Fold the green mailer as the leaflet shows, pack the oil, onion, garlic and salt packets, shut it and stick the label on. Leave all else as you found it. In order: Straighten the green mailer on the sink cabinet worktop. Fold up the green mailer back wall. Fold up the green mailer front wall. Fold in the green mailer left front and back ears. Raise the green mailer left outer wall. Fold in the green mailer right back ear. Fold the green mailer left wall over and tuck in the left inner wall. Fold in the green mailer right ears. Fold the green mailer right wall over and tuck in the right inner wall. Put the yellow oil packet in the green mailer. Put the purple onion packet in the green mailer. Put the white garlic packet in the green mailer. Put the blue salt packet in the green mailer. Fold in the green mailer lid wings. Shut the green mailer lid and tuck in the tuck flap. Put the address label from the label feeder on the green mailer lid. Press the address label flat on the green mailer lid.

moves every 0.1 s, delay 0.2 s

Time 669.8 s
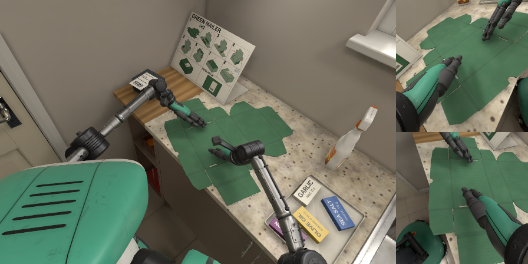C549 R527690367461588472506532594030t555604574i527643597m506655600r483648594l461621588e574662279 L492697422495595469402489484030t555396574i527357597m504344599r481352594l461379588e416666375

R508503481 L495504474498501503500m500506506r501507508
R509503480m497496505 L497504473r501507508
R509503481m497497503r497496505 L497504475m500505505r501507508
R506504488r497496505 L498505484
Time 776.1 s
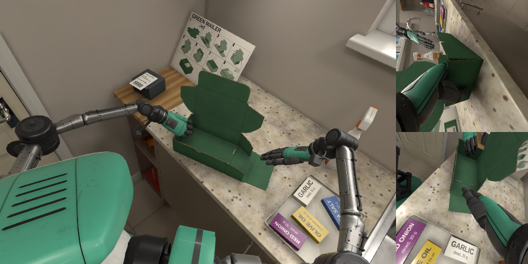C549 R585672355503596473434522572030t556604574i527644597m505653602r483645597l460623585e582636275 L497691416537576553420496560003t516463624i523444626m504446625r488448622l473448609e390643367

R518519551499493500500 L500511501
R517519550500493500500
R510521545500493499500
R501524539500494499500
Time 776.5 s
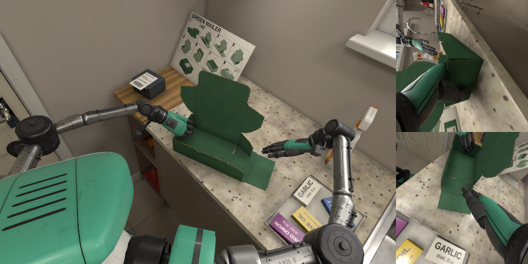C549 R591677369504596473429522567030t556604574i527644597m505653602r483645597l460623585e579636292 L497691416537576553420496560003t516463624i523444626m504446624r488448622l473448609e390643367

R489525529
R481523516
R476516499502499498500e516504476
R472509487503498498500
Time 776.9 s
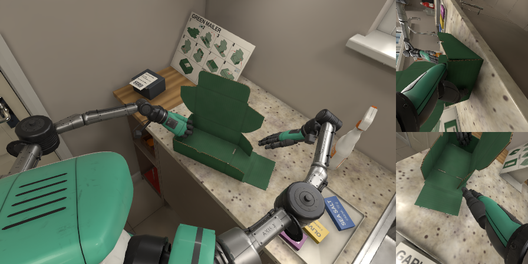C549 R591688386506596473424522561030t556604574i527644597m505653602r483645597l460623585e570640314 L497691416537576553420496560003t516463624i523444626m504446624r488448622l473448609e390643367

R467503480503502496500
R463498480504507494500
R460495481503510493500i501501499
R459493482501512493500
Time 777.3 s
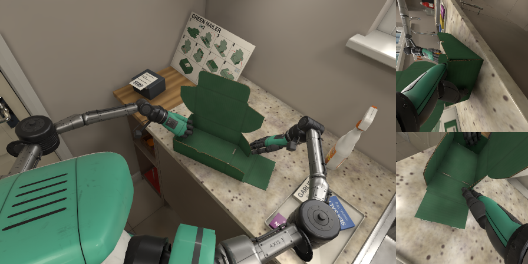C549 R580691381510597476425524562030t556604574i526644597m505653602r483645597l460623585e577640300 L497691416537576553420496560003t516463624i523444626m504446624r488448622l473448609e390643367

R460492486500514494500i502500499
R462491491498516495500i501501499
R467493500496517497500i500500499
R473496508495518499500i499500500
